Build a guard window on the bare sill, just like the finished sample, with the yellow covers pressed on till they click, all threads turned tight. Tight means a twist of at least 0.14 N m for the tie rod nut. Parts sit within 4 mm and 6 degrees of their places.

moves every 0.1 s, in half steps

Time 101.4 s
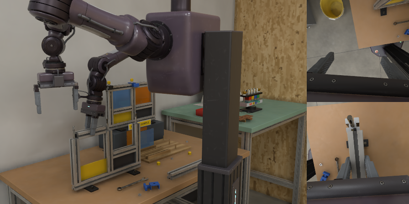C510 R432595587484598486428498569030e489498647 L420555521500600500587500550110e441474453

R506620500 L496502501500500500500
R491504503500500500500
hold
hold
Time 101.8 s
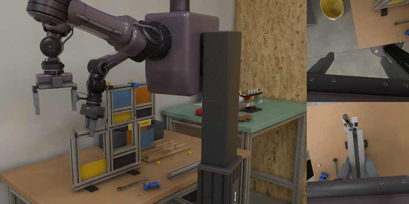C510 R430597588484598485428499569030e490499647 L418556522501600499587500550110e441474454

R501502496
hold
hold
R501496497499500498500
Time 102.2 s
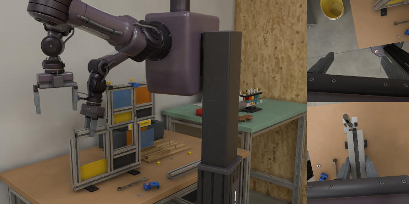C510 R431596588484598486428498570030e489499647 L419556522500600500587500550110e441474453

R501492496
R504490494499500498500
R507492491
R509494489
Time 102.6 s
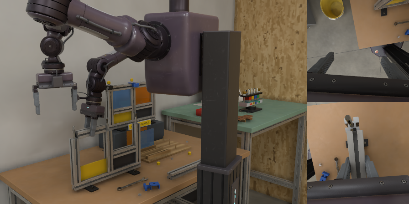C510 R431596587485598486428499570030e489499646 L419556522500600500587500550110e441474453

R507496491500500500500
hold
hold
R501498497498500501500
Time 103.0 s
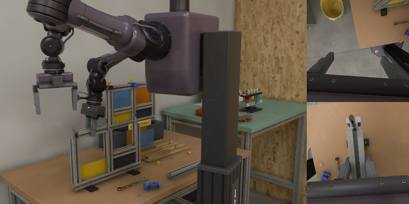C510 R432596587486598486428499569030e489499646 L419556522500600500587500550110e441474453

hold
hold
hold
R503498497499498503500
R503502497
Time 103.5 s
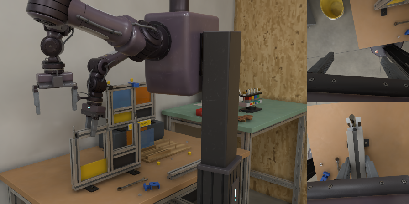C510 R432596586485598486428499569030e489499647 L419556522500600500587500550110e441474453

R501504497
R502506499
R502506499
hold
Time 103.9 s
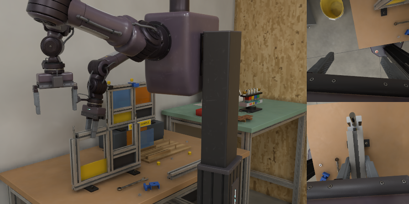C510 R432598586485598485428499569030e489500647 L419556522500600500587500550110e441474453

hold
hold
R502508499
R502522499
R502540499
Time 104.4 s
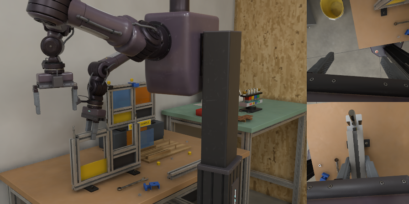C510 R432600586485598485428499569030e489501646 L419556522500600500587500550110e441474453

R500554500
R502566499
R501570497
R501566497
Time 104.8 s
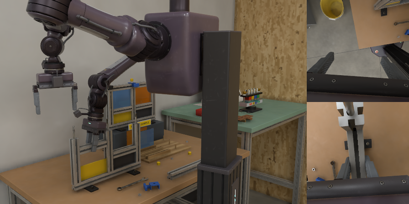C510 R432613586485598485428499569030e488510643 L419556522500600500587500550110e441474453

R501560497
R501546497
R502530499
R502520499
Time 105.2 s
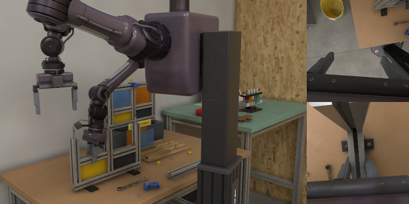C510 R432626587485598485428499569030e487516640 L419556522500600500587500550110e441474453

R502516499
R502508499
hold
hold
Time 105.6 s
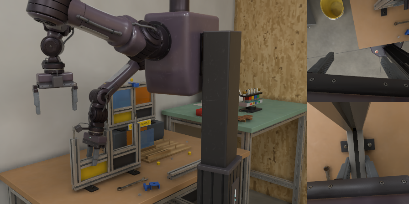C510 R432628586485598485428499569030e487518639 L419556522500600500587500550110e441474453

R502500499
R502502499
hold
hold
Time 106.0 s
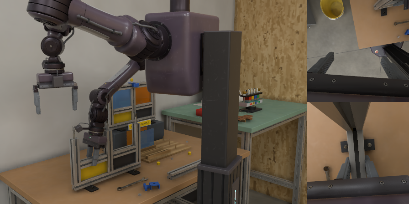C510 R432628586484598485428499569030e488518640 L419556522500600500587500550110e441474453

R502502499502500499514
hold
hold
hold
hold
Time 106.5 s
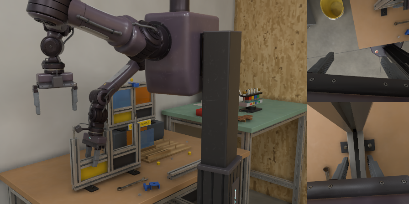C510 R432629586484598485428499569044e487518639 L419556521500600500587500550110e441474453

hold
R505494502
R505476502
R503450501500500500482
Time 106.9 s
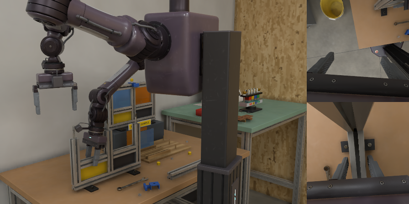C510 R432627586485598486428499569044e487517640 L419556522500600500586500550110e441474453

R501420504
R505396507
R510384518
R514382529e524428538
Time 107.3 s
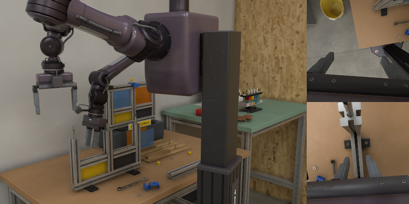C510 R433606588484598486428498569031e490505647 L419556521500600500587500550110e441474453

R519386542e532428544
R523394553499500498500e543434544
R528406562
R529422572
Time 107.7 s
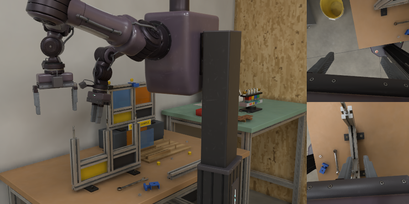C510 R437582599484598486428499569026e500490657 L419556522500600500587500550110e441474453

R537460589
R543500606497502499500
R546524613
R546534613
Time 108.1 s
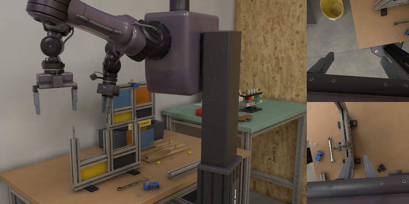C510 R445579622485598485428500570026e517488668 L419556522500600500587500550110e441474453

R546538609
R546538607e560510519
R544538608e554508515
R542536608e549510513
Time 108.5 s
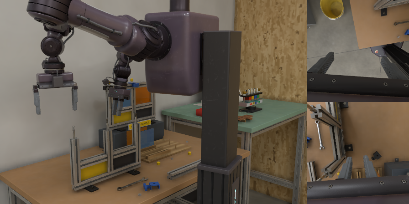C510 R455588646485598484428500570026e532491673 L419556522500600500587500550110e441474453

R544538608500502500500
R544538609
R544538609
R544536608
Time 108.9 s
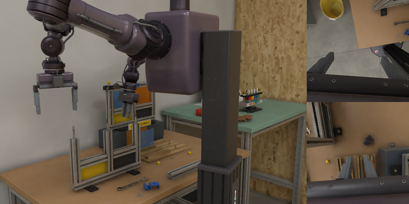C510 R464597671485598484429500570026e541494675 L419556522500600500587500550110e441474453

R546538607
R543538606
R535546589
R525552565
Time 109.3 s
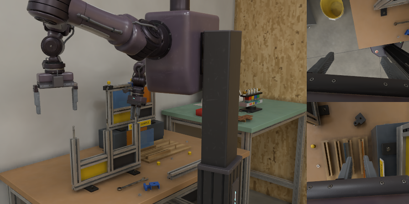C510 R473606694485598484429501570026e541498675 L419556522500600500587500550110e441474453

R516548535
R508540510
R501522497
hold
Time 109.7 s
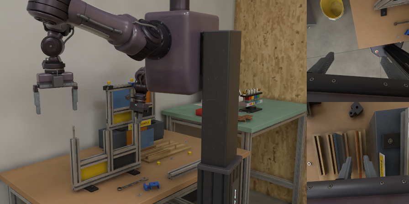C510 R475615698485598484429501570026e537503674 L419556522500600500587500550110e441474453

hold
hold
hold
hold
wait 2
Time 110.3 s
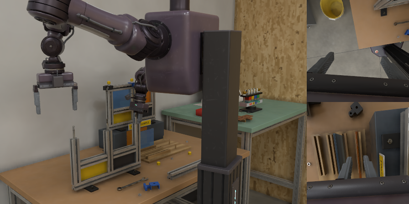C510 R474615698485598484429500570026e537503674 L419556522500600500587500550110e441474453

R501496496
hold
hold
hold
R503520503500502500500
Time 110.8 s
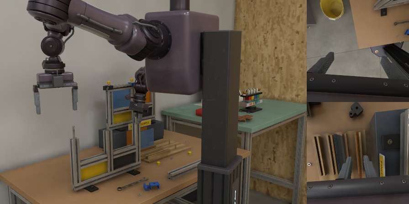C510 R474615698485598484429500570026e537503674 L419556522500600500587500550110e441474453

R502540506
R503542501
R502532499
R501516497
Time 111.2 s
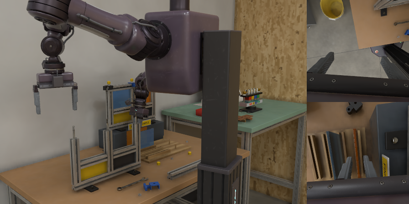C510 R474624699485598484429501571026e533508673 L419556522500600500587500550110e441474453

R501504497
hold
R502498499502500499474
R502498499
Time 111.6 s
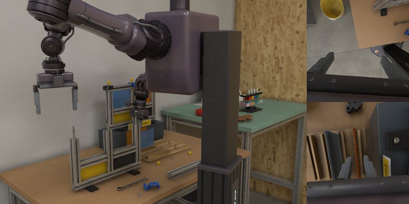C510 R474624699485598485429500571026e533509673 L419556522500600500587500550110e441474453

hold
hold
hold
hold
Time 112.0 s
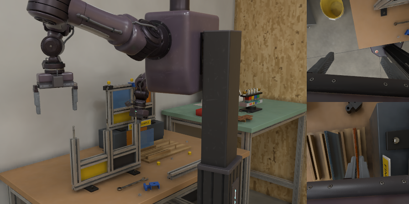C510 R474624699485598485429500571005e533508673 L419556522500600500587500550110e441474453

hold
hold
R501474497
R501446496
R500418489
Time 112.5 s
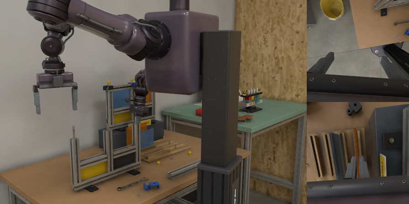C510 R474617699485598485429500571005e536505674 L419556522500600500587500550110e441474453

R499398473
R492396448e537444504
R489404426
R486412412
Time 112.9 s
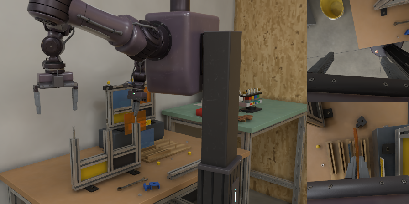C510 R472595686485598486430499571005e546494675 L419556522500600500587500550110e441474453

R486418405
R485422403
R485426402498498501500
R486426399
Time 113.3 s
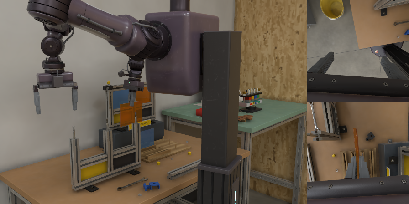C510 R469578665485598485429500570005e551489675 L419556522500600500587500550110e441474453

R486428399
R486428399e475470496
R486426399
R484426400
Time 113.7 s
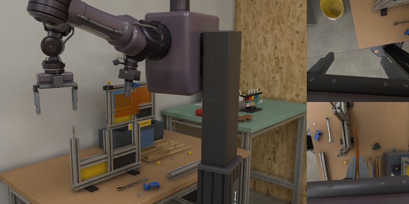C510 R466562643485598485429499570005e548483674 L419556522500600500587500550110e441474453

R486428399497498499500
R486428399
R486438405e447458482
R491490425
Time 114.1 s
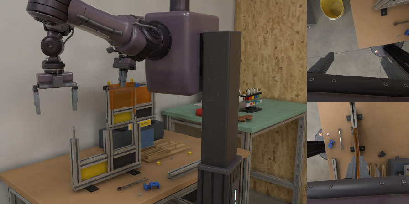C510 R462549622485598485428500570005e537475671 L419556522500600500587500550110e441474453

R496548451
R498574477
R501574496
R503558501
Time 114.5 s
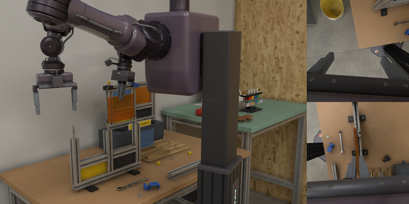C510 R462565617486598484428501570005e530479671 L419556522500600500587500550110e441474453

R504538501
R504518501
R504504501
hold
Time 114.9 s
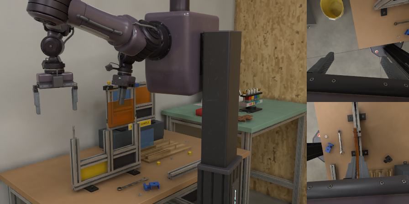C510 R462568617485598484428500570005e529482671 L419556522500600500587500550110e441474453

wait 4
R504498501
hold
hold
hold
R503504501
